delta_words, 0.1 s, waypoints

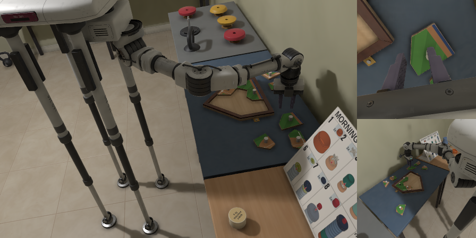R 334 858 1013, -1 100 1, 98 1 -20, 34. Base. Camera 929, -9 65 75, 99 14 0

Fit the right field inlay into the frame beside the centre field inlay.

R right 18 down 7 near 29 tipaway 0 B499500500
